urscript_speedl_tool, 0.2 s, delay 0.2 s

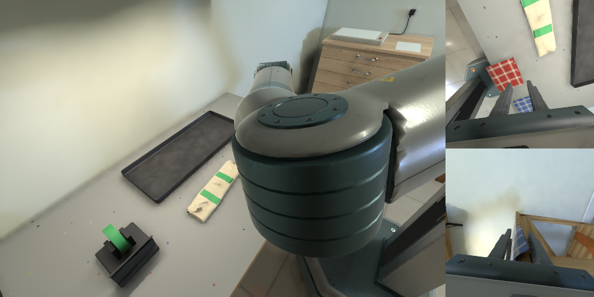R 408 606 839, -83 6 56, 5 100 -4, 47. L 139 456 492, 16 97 20, -68 -4 73, 40. Base. Camera 1378, -3 67 74, 100 5 0

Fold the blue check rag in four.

speedl(in_tool([0.005, -0.017, -0.002, -0.01, 0.00, -0.01]), a=5) # right
rq_move(215) # right
speedl(in_tool([0.000, 0.000, 0.000, 0.00, 0.00, 0.00]), a=5) # left
rq_move(175) # left
set_base([0.000, 0.000, 0.00])
